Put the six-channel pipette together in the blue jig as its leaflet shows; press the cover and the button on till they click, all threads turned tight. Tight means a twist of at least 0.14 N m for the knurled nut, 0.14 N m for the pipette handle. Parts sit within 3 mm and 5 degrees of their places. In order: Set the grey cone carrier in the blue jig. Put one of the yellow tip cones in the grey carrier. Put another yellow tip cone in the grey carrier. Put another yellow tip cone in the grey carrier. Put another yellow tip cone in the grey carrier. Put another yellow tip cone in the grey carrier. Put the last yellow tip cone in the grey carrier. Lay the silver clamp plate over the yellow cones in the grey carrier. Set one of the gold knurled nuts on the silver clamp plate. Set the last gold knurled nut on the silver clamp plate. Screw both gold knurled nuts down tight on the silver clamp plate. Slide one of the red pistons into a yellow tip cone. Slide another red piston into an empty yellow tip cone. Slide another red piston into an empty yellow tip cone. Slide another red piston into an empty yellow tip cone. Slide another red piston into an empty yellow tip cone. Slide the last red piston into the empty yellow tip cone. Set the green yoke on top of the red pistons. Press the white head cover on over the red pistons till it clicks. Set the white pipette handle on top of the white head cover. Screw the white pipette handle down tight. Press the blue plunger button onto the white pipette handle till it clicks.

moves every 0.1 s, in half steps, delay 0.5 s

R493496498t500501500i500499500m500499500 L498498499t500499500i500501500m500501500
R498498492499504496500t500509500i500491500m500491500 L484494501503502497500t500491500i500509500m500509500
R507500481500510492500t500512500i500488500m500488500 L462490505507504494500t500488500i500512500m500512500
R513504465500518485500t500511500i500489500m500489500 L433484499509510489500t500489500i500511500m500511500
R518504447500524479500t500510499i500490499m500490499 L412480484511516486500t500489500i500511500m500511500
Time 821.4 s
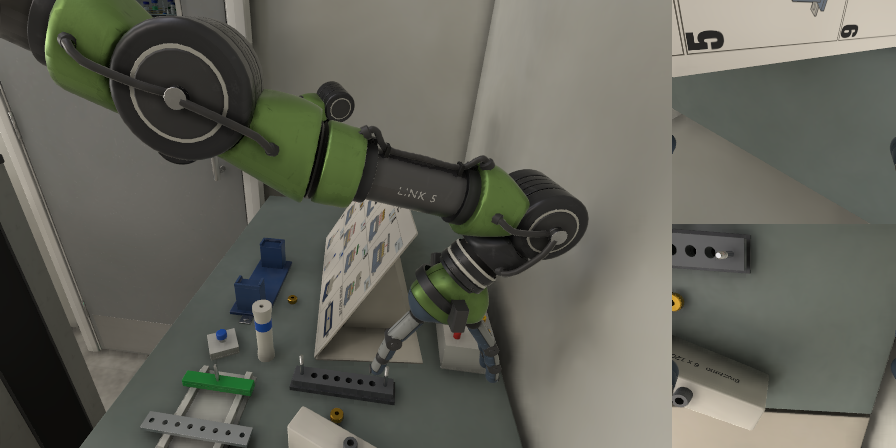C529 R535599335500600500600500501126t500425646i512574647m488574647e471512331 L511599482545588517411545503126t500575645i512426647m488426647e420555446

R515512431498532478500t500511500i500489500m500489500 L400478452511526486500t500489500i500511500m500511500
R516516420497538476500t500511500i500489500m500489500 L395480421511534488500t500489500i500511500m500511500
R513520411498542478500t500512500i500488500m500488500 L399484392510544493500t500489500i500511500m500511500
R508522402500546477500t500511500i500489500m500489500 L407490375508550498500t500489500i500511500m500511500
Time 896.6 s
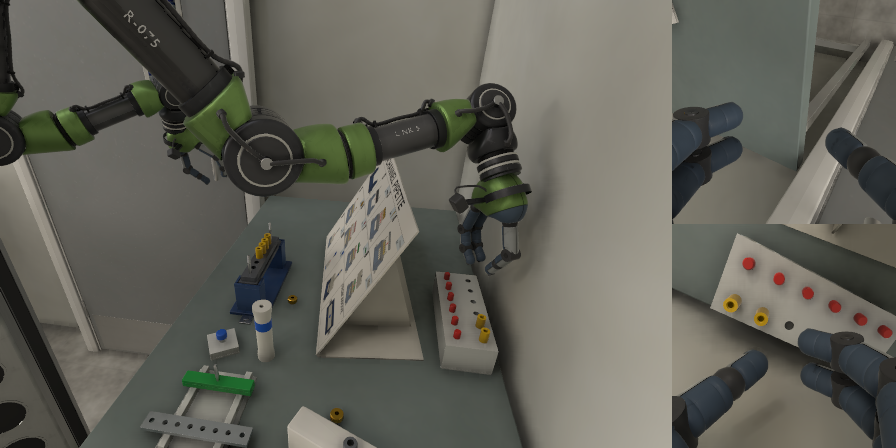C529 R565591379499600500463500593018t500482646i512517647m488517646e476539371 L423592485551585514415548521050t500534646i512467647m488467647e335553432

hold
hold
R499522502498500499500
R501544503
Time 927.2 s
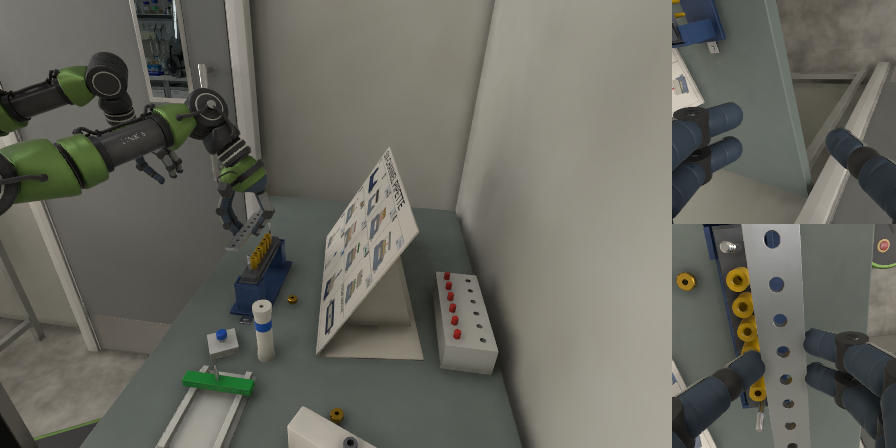C529 R457596420496600500401496515022t500480645i512519646m488519647e386544357 L401584463553585501423548542050t500534646i512467647m488467647e303545433

R531500494502500500500
R539506493
R535510491
R521514494
R510514497
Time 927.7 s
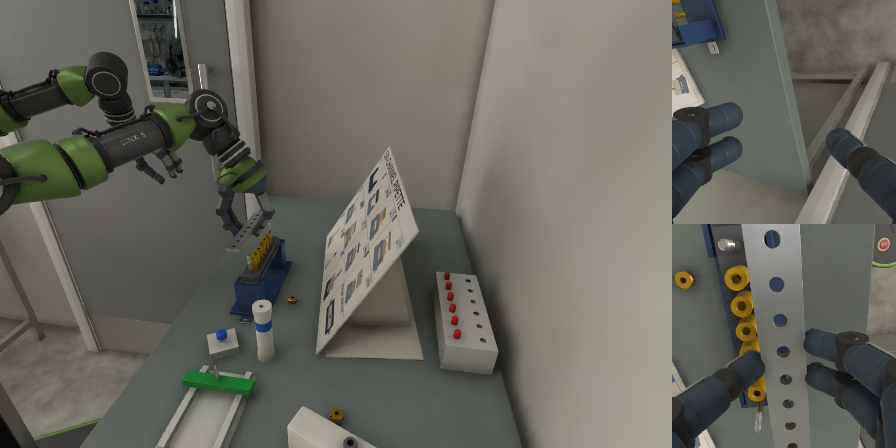C529 R457596420496600501401496515022t500480645i512519646m488519647e386545357 L401583463553585501423548542050t500534646i512467647m488467647e303545433

R500518498
R498520498
R496524498
R498526498
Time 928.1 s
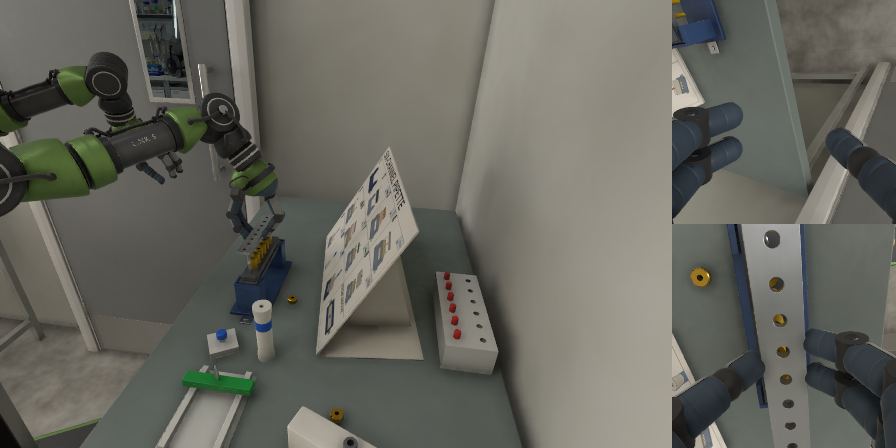C529 R463598420496600501401496515022t500480645i512519646m488519647e388544358 L401584463553585501423548542050t500534646i512467647m488467647e303545433

R498520500
hold
hold
R498498498
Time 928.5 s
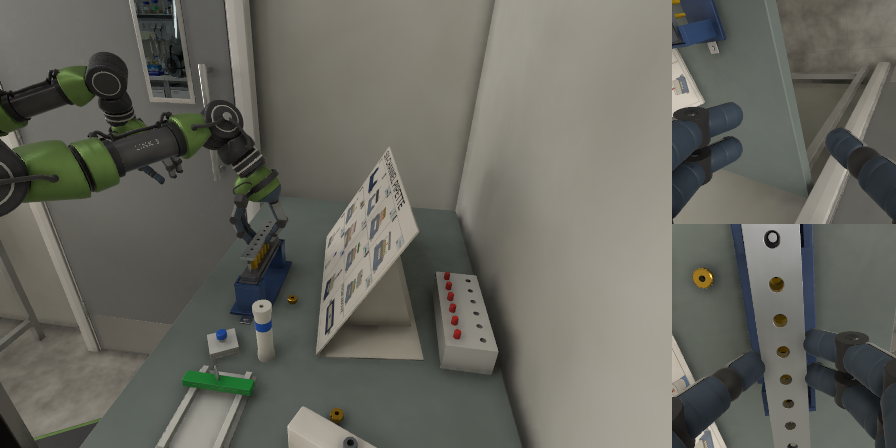C529 R463601419496600501401496515022t500480645i512519646m488519647e389544358 L401583463553585501423548542050t500534646i512467647m488467647e303545433

hold
hold
hold
R498500498t500506498i500495499m500494498
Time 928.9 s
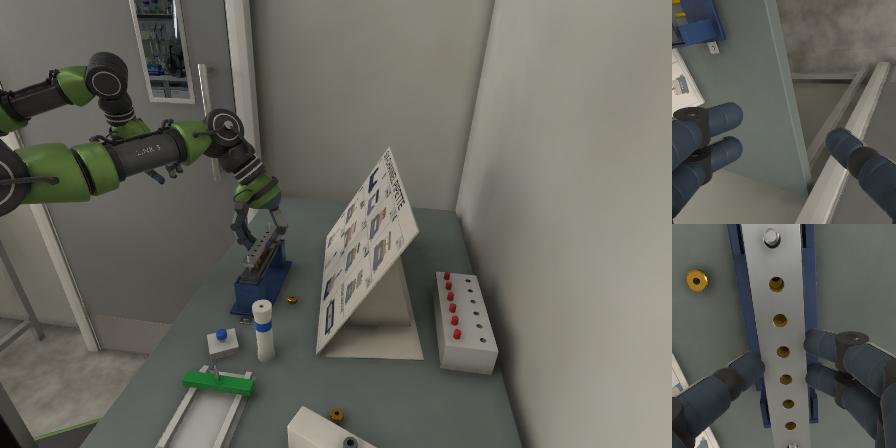C529 R463604419496600501401496515021t500480645i512519646m488519647e389543358 L401583463553585501423548542050t500534646i512467647m488467647e303545433

Rt500502500i500498500m500498500
Rt500499500i500501500m500501500
R498496498t500498500i500502500m500502500
R500492500t500497500i500504500m500504500
R500484500t500496500i500505500m500505500
R500466500i500503500
R498444498500498500500t500497500i500502500
R498410500
R500380500500496500500
R503356506500494502500
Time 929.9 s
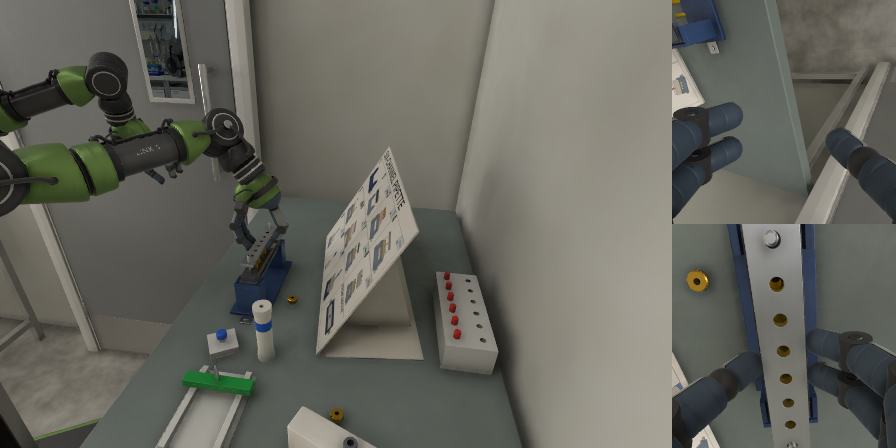C529 R463604419496600501401496515027t500478645i512522647m488522647e389544358 L401584463553585501423548542050t500534646i512467647m488467647e303545433

R509344509500492502500
R517342517500490502500
R524346524500490502500
R533364535500492502500
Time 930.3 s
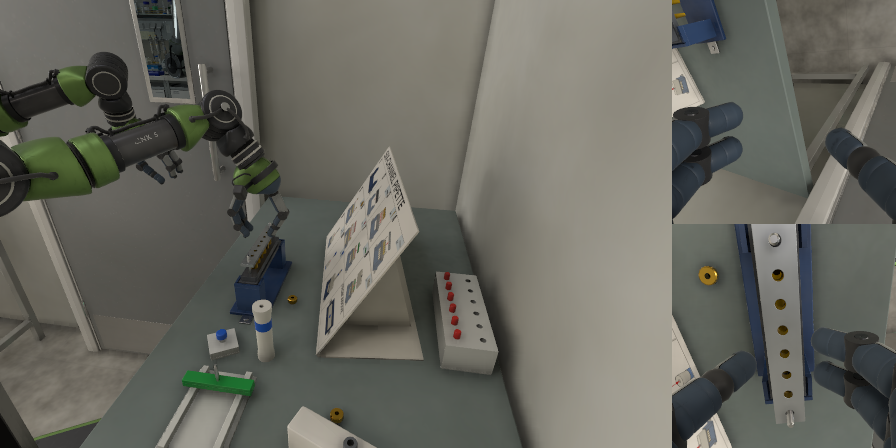C529 R464594419496600501401496514033t500474646i512525647m488525647e389544358 L401583463553585501423548542050t500534646i512467647m488467647e303545433

R543386544500492502500
R550422552500494500500
R559450561500492500500
R572476574500492500500
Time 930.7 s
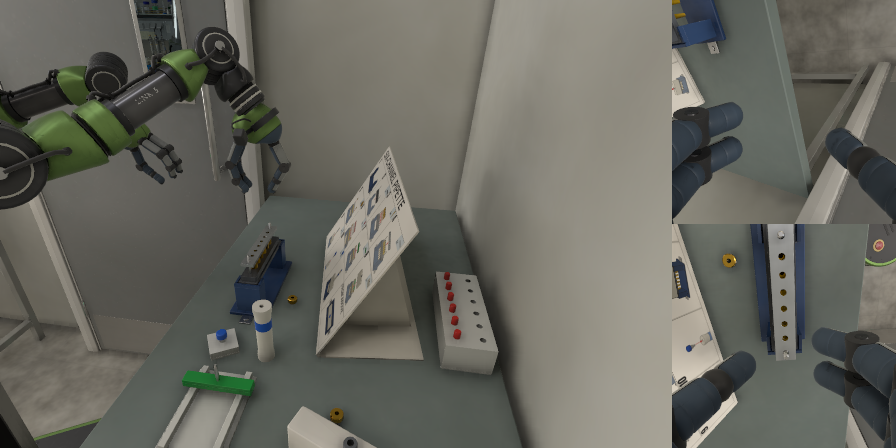C529 R465569422496600501401495510034t500474646i512525647m488525647e393541362 L401583463553585501423548542050t500534646i512467647m488467647e303545433

R585490585500492500500
R590496584500492500500
R583498569500492500500
R563498539
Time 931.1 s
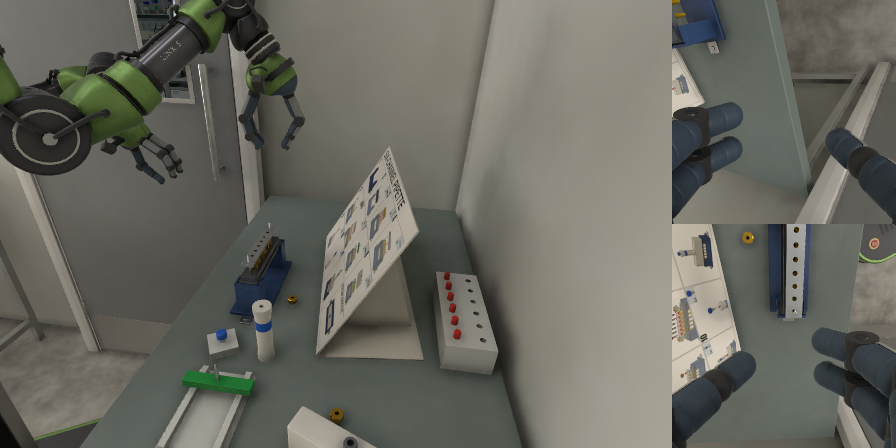C529 R473551429495600501400495506034t500474646i512525647m488525647e403534373 L401584463553585501423548542050t500534646i512467647m488467647e303545433

R538498507502496498500
R509500467502496498500
R481500432502494498500
R460500402500492500500
